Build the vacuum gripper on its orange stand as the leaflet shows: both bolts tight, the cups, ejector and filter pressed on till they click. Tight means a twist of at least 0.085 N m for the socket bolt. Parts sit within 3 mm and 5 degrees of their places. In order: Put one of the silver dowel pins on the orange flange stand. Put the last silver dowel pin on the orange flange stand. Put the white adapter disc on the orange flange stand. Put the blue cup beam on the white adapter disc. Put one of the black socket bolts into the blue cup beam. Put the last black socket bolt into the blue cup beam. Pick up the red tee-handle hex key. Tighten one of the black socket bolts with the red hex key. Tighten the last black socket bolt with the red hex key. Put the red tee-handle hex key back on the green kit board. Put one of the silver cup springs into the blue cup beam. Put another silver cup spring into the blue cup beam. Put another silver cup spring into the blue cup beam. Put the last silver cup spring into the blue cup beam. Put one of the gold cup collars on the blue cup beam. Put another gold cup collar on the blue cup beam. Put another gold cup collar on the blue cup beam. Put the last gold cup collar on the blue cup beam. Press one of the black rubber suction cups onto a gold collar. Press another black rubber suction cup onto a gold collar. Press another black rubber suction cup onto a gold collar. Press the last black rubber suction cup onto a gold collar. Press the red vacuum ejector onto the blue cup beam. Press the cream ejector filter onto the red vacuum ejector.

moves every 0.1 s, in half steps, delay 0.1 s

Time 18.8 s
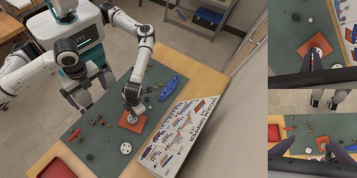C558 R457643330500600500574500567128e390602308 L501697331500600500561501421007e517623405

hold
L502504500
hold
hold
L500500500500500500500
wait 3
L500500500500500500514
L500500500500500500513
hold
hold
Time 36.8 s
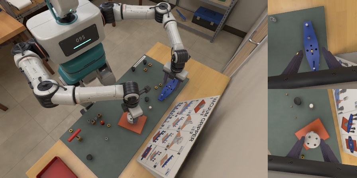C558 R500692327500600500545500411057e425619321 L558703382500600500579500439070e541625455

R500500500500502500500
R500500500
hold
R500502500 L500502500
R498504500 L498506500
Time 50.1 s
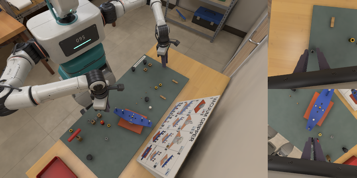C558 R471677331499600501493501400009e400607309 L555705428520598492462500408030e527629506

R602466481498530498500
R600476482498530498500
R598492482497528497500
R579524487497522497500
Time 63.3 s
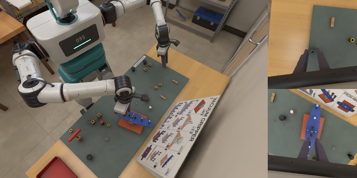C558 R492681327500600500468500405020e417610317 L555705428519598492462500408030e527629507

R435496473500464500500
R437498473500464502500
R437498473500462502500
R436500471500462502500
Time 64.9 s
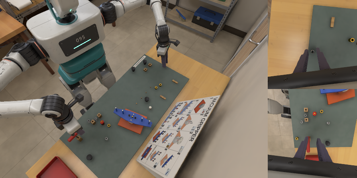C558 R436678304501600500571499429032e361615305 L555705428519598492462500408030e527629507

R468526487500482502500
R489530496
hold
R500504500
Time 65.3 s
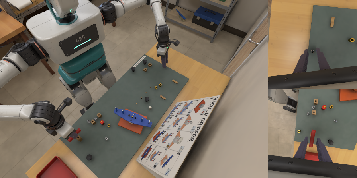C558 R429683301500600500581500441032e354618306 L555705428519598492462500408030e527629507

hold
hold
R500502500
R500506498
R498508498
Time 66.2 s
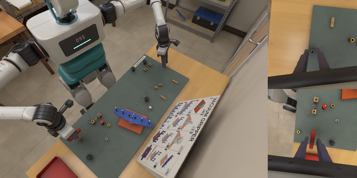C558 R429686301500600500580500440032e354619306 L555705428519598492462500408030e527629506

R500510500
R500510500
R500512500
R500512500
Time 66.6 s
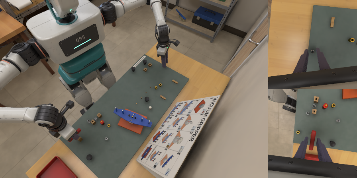C558 R429688301500600500580500440032e354620306 L555705428519598492462500408030e527629506

R500510500e498498500
R500508500e500496500
Re498498500
hold
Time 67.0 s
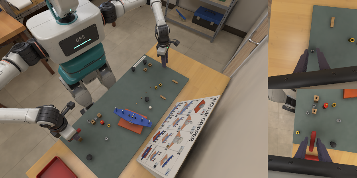C558 R429690301500600500580500440032e354620306 L555704428519598492462500408030e527629506

hold
hold
R500500500500500500468
hold
hold
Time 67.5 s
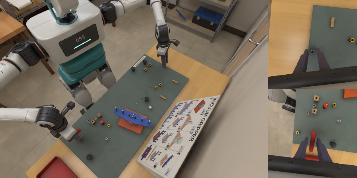C558 R429690301500600500580500440031e354620306 L555705428519598492462500408030e527629506

hold
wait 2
R500496500
R500480500
R502456500
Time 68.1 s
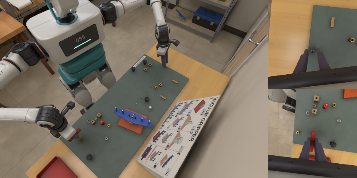C558 R428690301500600500580500440015e354620306 L555705428519598492462500408030e527629506

R504426501
R516412507
R549428520
R579454534e580462492
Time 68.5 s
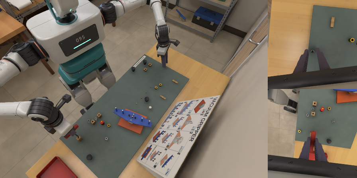C558 R431674302501600500580500440015e355616306 L555704428520598492462500408030e527629506

R595474542e595464495
R602484543
R602490543500502498500
R602490543
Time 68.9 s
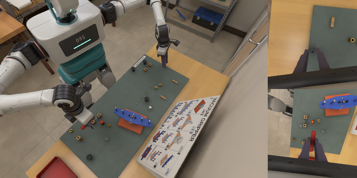C558 R452668311499600500580501440015e375609305 L555705428520598492462500408030e527629506

R602488543
R602488543
R602490543
R601490541e598488546
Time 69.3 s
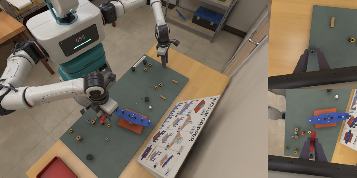C558 R474666320499600501580501440015e398606309 L555705428520598492462500408030e527629506

R599492542
R586500536500502498500
R552518521
R520528506
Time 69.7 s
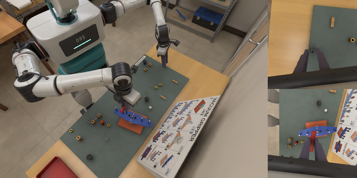C558 R494665329499600501579501439015e419605320 L555705428520598492462500408030e527629506

R503518497
hold
R500500498
hold
R500504500
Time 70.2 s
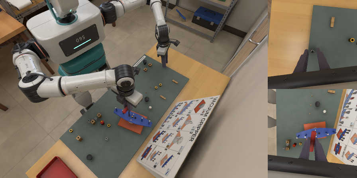C558 R495669329500600500579500439015e421607321 L555705428519598492462500408030e527629507

R502510500
R502514500
R502514500
R500510502500512500500
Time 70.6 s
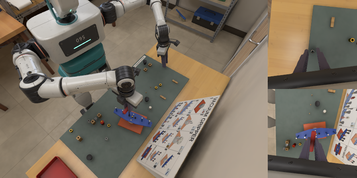C558 R495671329500600500579500439015e421608321 L555705428519598492462500408030e527629507

R500506502500550500500
R500506502500584500500
R500506502500598500500
R500506502500602500500
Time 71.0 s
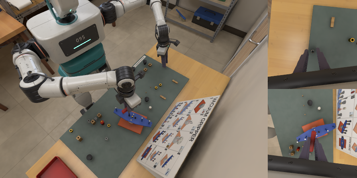C558 R495671329500600500554500416015e421608321 L555705428520598492462500408030e527629507

R500506500500602498500
R502506500502602498500e497484503
R502506500502602500500
R502506502500602500500
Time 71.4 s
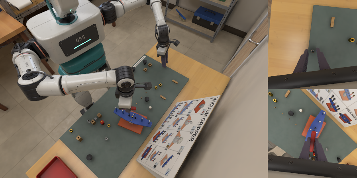C558 R495671329500600500482500402015e421605322 L555705428520598492462500408030e527629507

R502506502498600500500
R500506500500600500500
R500506500500602498500
R500506500500602498500
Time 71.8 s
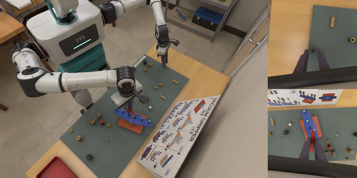C558 R496671329500600500419500441015e421603323 L555705428520598492462500408030e527629507

R502506500500602500500
R502506500500602500500
R500506500500602500500
R500506500500600500500
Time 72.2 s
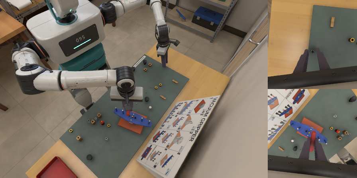C558 R496671329500600500401500513015e421600324 L555705428520598492462500408030e527629506

R500506500500600500500
R500506500500590500500e503482512
R500506500500552500500
hold
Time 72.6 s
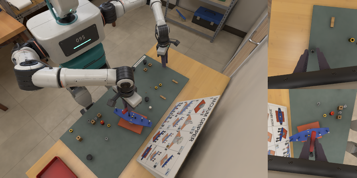C558 R496671329500600500434500575015e421597326 L555705428520598492462500408030e527629506

hold
R500502500
R500498500
R500494500
R500490500500494500500
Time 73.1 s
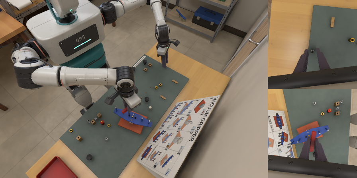C558 R496671329500600500440500580015e421596327 L555705428519598492462500408030e527629507

R500492500500456500500
R500498500500416500500
R500500500500396500500
R500500500500394500500
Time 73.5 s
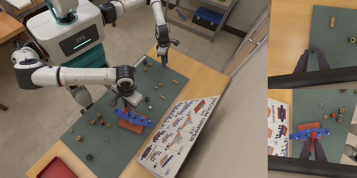C558 R496670329500600500417500556015e421597326 L555705428519598492462500408030e527629507

R500500500500394500500
R500500500500394500500
R500500500500394500500
R500500500500392500500
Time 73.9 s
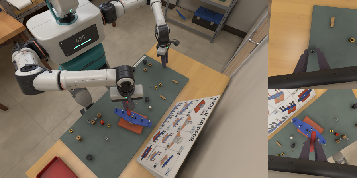C558 R496670329500600500402500479015e421601324 L555705428519598492462500408030e527629507

R500500500500392500500
R500500500500394500500
R500500500500394500500
R500500500500392500500
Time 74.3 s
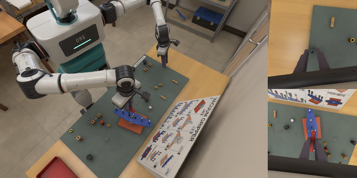C558 R496670329500600500448500415015e421604322 L555705428519598492462500408030e527629507

R500500500500392500500e502506498
R500500500500394500500
R500500500500394500500
R500500500500392500500
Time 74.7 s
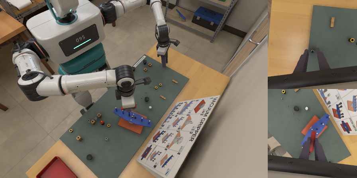C558 R496670329500600500526500403015e421606321 L555704428519598492462500408030e527629506

R500500500500392500500
R500500500500394500500
R500500500500394502500
R500500500500392502500
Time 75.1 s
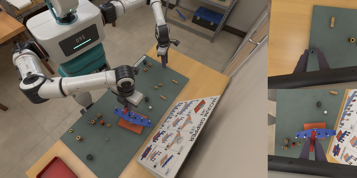C558 R496670329500600500588500452015e421609320 L555705428519598492462500408030e527629506

R500500500500392500500
R500500500500392500500
R500500500500394500500
R500500500500394500500e500500500
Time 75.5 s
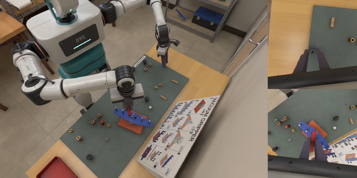C558 R496670329500600500595500531015e421611320 L555705428519598492462500408030e527629506

R500500500500392500500
R500500500500400500500
R500504500500438500500
R498508500
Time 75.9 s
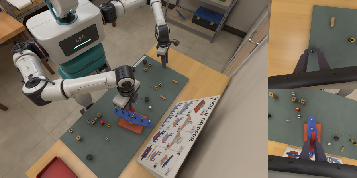C558 R496670329500600500545500589015e422612320 L555705428519598492462500408030e527629506

R498510500500496500500
R498510500500506500500
R498508500500546500500
R498506500500586502500
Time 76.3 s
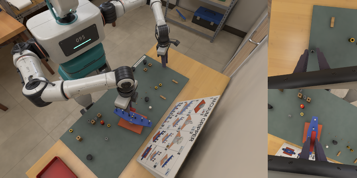C558 R495671329501600500538500593015e421613319 L555705428520598492462500408030e527629506

R498506500502604502500
R498506500500608502500
R498506502500610502500
R498506500500610502500
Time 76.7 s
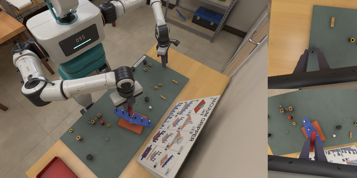C558 R495671329500600500589500546015e421612320 L555705428520598492462500408030e527629506

R498506500502608500500e500488502 L500500500
R498506500502608500500
R500506502500610500500
R500506502500610502500
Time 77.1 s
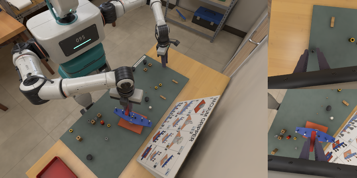C558 R495671329501600500594499467015e421609320 L555705428520598492462500408030e527629507

R500506500500608502500
R500506500500608500500
R498506500500610500500
R500506500500610500500
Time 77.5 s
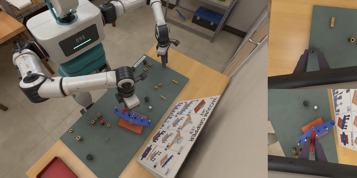C558 R495671329500600500541500409015e421608321 L555705428520598492462500408030e527629507

R500506500500608500500
R500506500500608500500e497484505
R500506500500610500500
R500506500500610500500
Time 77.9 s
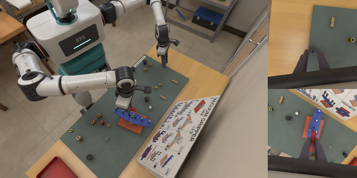C558 R495671329500600500462500407015e420605322 L555704428520598492462500408030e527629507

R500506500500608500500
R500506500500608500500
R500506500500610502500
R500506500500610502500
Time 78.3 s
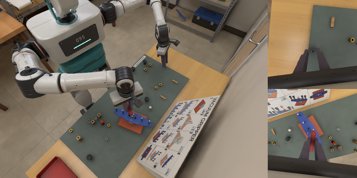C558 R495671329501600500407501464015e420602322 L555705428520598492462500408030e527629507

R498506500500608500500
R498506500498608500500
R500506500500610502500e503482514
R500506500500602502500
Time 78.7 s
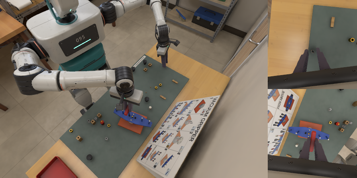C558 R495671329501600500409501543015e420599324 L555705428520598492462500408030e527629507

R498504500500564502500
R498504500500524502500
hold
hold
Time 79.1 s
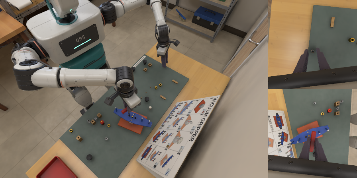C558 R495672329501600500440500580015e420597326 L555705428519598492462500408030e527629507

R498502500
R498498500
R498494500
R498490500500494500500
R498492500500456500500
R500498500500414500500
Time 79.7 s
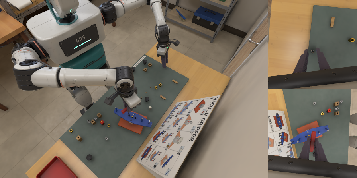C558 R495671329500600500439500579015e420597326 L555705428519598492462500408030e527629507

R502500500500396500500
R500500500500394500500
R500500500500394500500
R500500500498392500500
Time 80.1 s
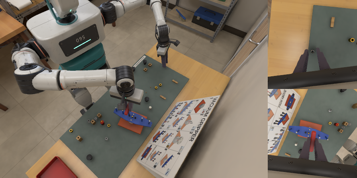C558 R495670329500600500402500519015e420600324 L555705428519598492462500408030e527629507

R502500500500392498500
R500500500500394500500
R500500500500394500500
R500500500500392500500
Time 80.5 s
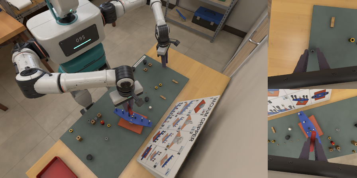C558 R495670329500600500418500442015e420603322 L555705428519598492462500408030e527629507

R500500500500392500500e500506498
R500500500500394500500
R500500500500394500500
R500500500500392500500
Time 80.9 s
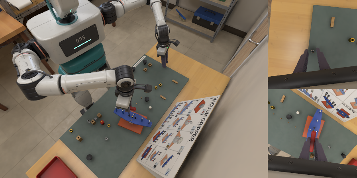C558 R495670329500600500486500401015e420605322 L555705428519598492462500408030e527630507

R500500500500392500500
R500500500500394500500
R500500500500394500500
R500500500500392502500
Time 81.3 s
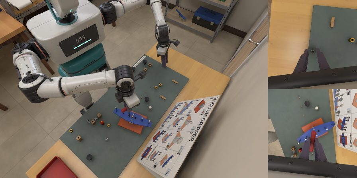C558 R495670329500600500562500421015e421608321 L555705428519598492462500408030e527630507

R500500500500392502500
R500500502500394500500
R500500500500394500500
R500500498500392500500e502502500
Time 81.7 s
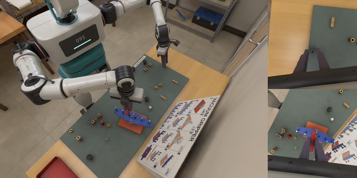C558 R495670329500600500600500490015e421610320 L555705428519598492462500408030e527630507

R500500500500392500500
R500500500500394500500
R500500500500394500500
R500500500500400500500
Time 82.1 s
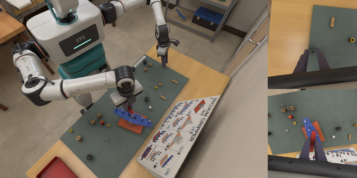C558 R495670329500600500576500566015e421612320 L555705428519598492462500408030e527629507

R500504500498438500500
R500508500498478500500
R500510500500496500500
R498510500500506500500
